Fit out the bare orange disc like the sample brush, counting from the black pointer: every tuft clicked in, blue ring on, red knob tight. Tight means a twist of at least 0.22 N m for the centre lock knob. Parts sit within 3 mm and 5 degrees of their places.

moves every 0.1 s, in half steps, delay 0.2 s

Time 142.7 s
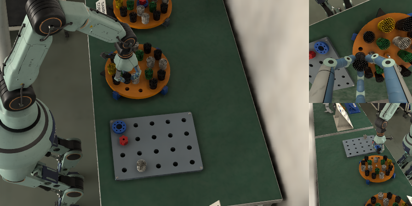C557 R481876521500600500564500577027t500478645i519510646m481511645e423755490

hold
R500526500
R500550498
R502552500
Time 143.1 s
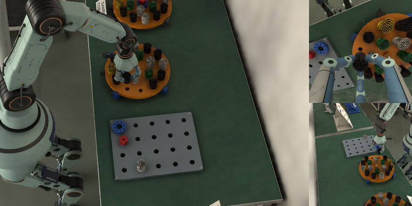C557 R480879521500600500564500577027t500478645i519510646m481511645e424755491

R502544500
R500536500
R498526500
R498522500
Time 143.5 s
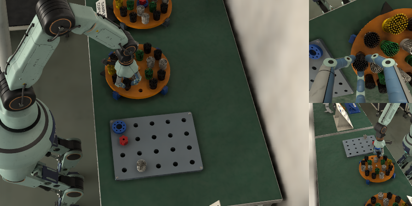C557 R481889521499600500564500577027t500478645i519510646m481511645e430759494

R500522500
R502522498
R500524498i466481474m533480475
R500524500500500500500
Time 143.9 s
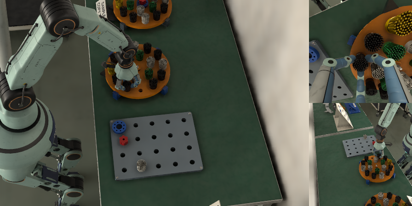C557 R481892521500600500564500577027t500479645i519510645m482511645e432761495

hold
hold
R500510500t500514494i481489490m518489490
R500500500t500500501i499500500m501500500
R500500500t500498500i501501500m499501500
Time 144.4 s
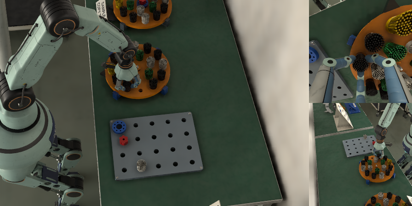C557 R481892521500600500564500577027t500478644i519510645m482511645e432761495

R500496498t500496500i503502500m497502500
R500470498t500493500i507504500m494503500
R501444494t500491501i508505501m492504501
R505436470t500494501i507504501
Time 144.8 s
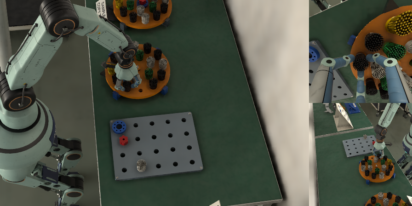C557 R481889521500600500564500577037t500473645i523513646m478514645e430759494

R512444441t500497501i503502501
R517466417
R519488401
R519500395498500500500
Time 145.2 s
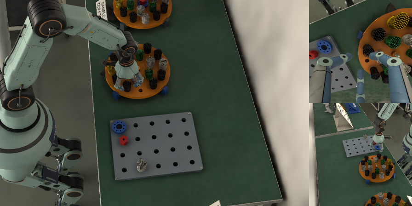C557 R483878509500600501564500577050t500467646i529516647m472517646e423754486

R519502393
R519502395
R521500394
R521500394
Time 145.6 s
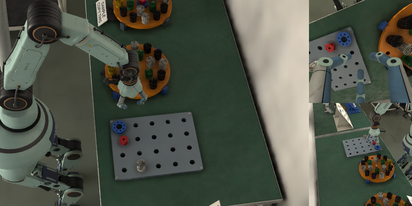C557 R487878485500600501564499577050t500467646i529516647m472517646e424754480

R521500394
R521502396
R522502392
R521502394
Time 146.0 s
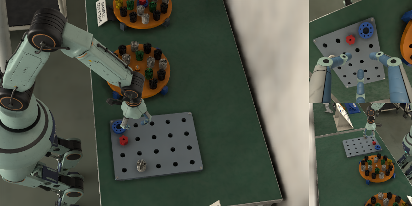C557 R492877462500600501564499577050t500467646i529516647m472517646e427756473

R521504396
R518520403496498500500
R517536417
R512546449
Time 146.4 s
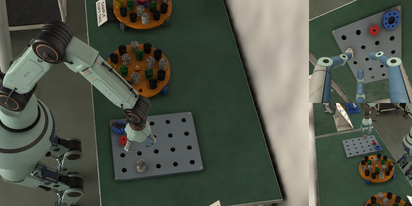C557 R496879439500600501563500577050t500467646i529516647m472517646e433760464

R504546478
R501528494
hold
hold
